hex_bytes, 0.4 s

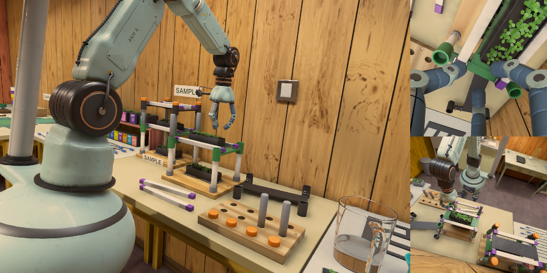R 65 140 961, -1 100 1, 62 0 79, 33, tips 0 -24 147, 21 12 146, -21 13 147. Base. Camera 401, 1 19 98, 100 -8 0

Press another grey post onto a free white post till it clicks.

41C5D1953800800800C5A800800800800800800800800800800800800
